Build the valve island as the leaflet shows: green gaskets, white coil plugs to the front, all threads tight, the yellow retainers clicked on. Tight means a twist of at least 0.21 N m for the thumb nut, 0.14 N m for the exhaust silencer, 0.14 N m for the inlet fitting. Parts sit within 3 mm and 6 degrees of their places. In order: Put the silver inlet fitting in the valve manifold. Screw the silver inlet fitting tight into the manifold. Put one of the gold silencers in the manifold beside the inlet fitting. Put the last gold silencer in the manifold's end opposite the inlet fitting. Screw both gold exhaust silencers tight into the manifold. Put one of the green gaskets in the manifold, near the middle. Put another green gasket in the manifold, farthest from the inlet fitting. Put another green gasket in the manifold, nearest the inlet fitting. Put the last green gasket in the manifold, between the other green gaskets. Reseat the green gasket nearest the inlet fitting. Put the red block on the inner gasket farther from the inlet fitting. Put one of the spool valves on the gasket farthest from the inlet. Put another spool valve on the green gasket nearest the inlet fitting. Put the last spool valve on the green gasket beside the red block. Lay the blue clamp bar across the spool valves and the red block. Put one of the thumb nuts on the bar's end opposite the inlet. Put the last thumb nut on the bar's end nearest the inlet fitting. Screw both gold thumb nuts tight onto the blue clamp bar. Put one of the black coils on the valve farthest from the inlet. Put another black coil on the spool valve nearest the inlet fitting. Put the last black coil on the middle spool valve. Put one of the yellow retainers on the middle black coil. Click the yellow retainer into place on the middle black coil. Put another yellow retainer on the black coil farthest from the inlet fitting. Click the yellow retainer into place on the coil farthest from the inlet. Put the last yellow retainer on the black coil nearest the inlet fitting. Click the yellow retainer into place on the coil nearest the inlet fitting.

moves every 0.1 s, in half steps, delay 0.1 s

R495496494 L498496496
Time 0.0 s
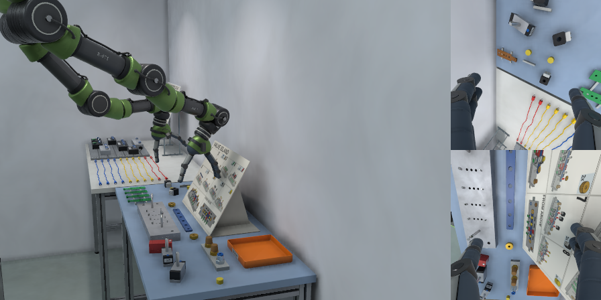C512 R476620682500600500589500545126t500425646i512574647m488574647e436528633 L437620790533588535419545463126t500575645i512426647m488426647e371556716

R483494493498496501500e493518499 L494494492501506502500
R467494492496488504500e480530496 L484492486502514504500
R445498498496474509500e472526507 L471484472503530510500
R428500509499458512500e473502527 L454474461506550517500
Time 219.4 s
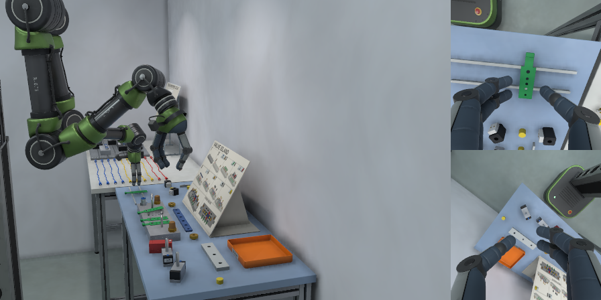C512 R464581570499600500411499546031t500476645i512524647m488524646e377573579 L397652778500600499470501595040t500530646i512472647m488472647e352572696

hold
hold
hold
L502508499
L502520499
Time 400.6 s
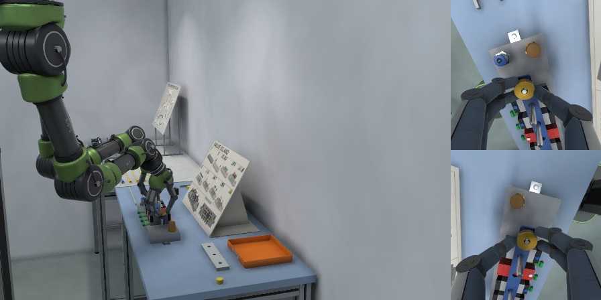C512 R444645655500600498432499427029t500477645i512523646m488523646e402593562 L427645707499600500597501475019t500518644i512481646m488483646e361599641

R500498500504458500500t500498501m500501500 L498496496499612498500t500485494i500515495m500513496
L498496496499580498500
R499498498t500499500
Rt500499500
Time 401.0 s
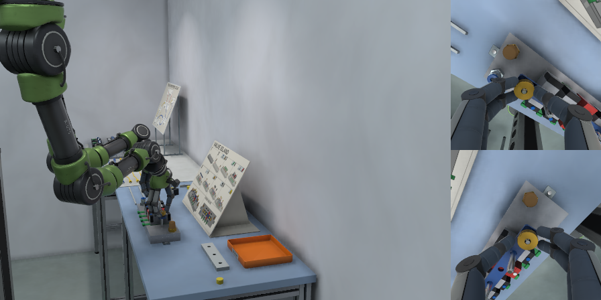C512 R444645656500600500447500415032t500475645i512524647m488524646e402594560 L427645707500600500571500430019t500518644i512481646m488483646e365598648

L501496497
Lt500488496i500512496m500510496
Rt500504500i500496500m500496500 Lt500493498i500507498m500506498
R499498498500502500500t500505500i500495500 L501496497500498500500t500498499i500503499m500502499
Rt500505500m500496500 L501498497500490500500t500501500i500499500m500499500
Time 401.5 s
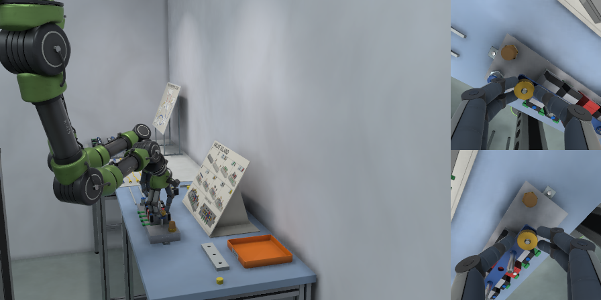C512 R444645655500600500446500416030t500476645i512523647m488523646e402594560 L427645707500600500571500429020t500518644i512481646m488482646e366598649

R498498496500502500500t500504500i500496500m500496500 L502498499500458500500t500502500i500498500m500498500
R498498496500508500500t500505498i500496499m500496499 L500498500501420502500t500503500i500498500m500498500
R498500496500542500500t500512495i500491497m500491497 L500498500501394502500t500503500i500498500m500498500
R500500496500578500500t500516493i500489496m500488496 L497498499502384499500
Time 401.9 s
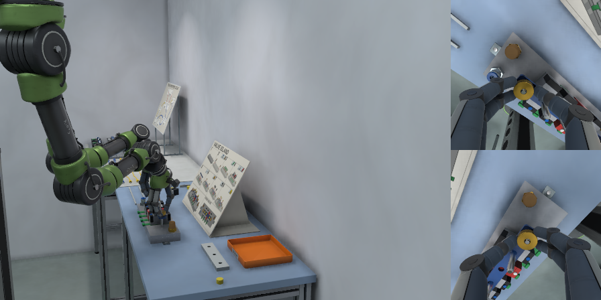C512 R444644655500600500443500418022t500480645i512519646m488520646e402593561 L428645707499600500588501453025t500521644i512478647m488479646e363598644

R500498496500608500500t500514494 L497498499502382499500
R500498496500618500500t500515495i500490497m500487496 L497498499502382499500
R500498496499624498500i500490497 L498498501502382499500i500499500m500499500
R500498496499624498500t500515494 L498498501504388498500t500502501m500498500
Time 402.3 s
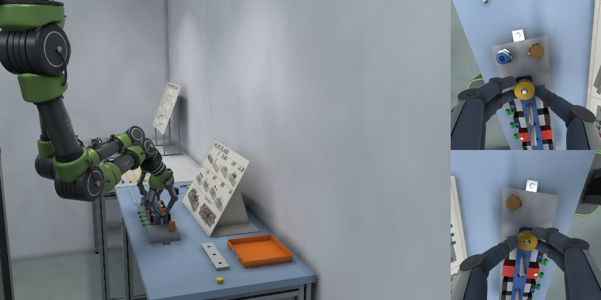C512 R444645655499600500406499466019t500482644i512517646m488519646e402591568 L427644708499600499598501521028t500522644i512477647m488478646e357599636

R500498496499624498500 L500498500504422498500t500503501i500499500
R500498496499616498500t500514495 L501498497504460498500i500499500
R500498496499582498500t500513495 Lm500499500
Ri500490497
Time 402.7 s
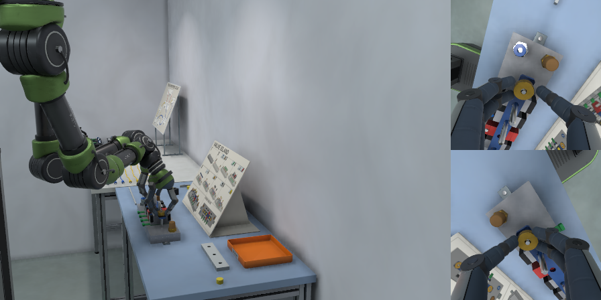C512 R444645654500600500407500537019t500482644i512518646m488520646e404585578 L428644708500600500580500560032t500525645i512476647m488476646e355599634

Rt500512496m500488496 Lt500501500
Ri500491497
hold
Rt500509497i500493498m500491497 Lt500497500i500505500m500504500
